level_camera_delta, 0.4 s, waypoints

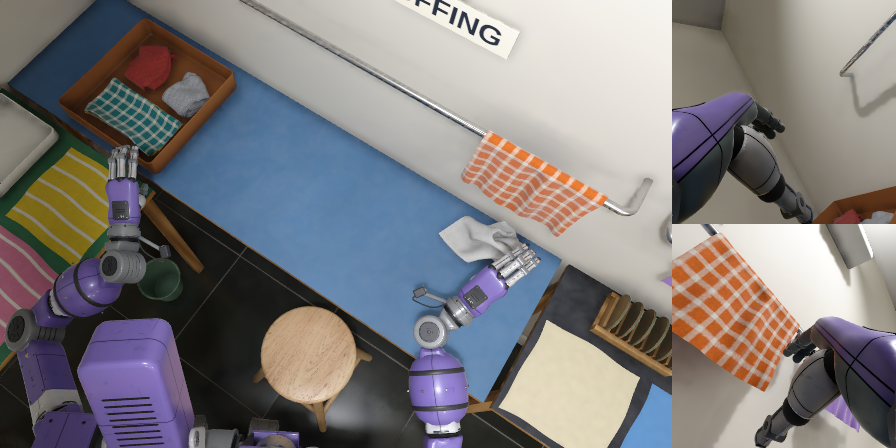R 376 1071 324, 78 30 56, 24 -96 17, 92, tips 15 -7 125, 21 101 126, 4 100 125, -13 101 122. L -425 1080 537, -4 44 90, 2 90 -44, 93, tips 15 7 124, 21 -100 126, 4 -100 126, -13 -100 122. Base. Camera 2126, 1 93 35, 100 -1 0

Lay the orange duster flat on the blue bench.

R552477541533496455499t500500500m500500500r500500500 L500500500500500500499m500500500r500500500 B500500500
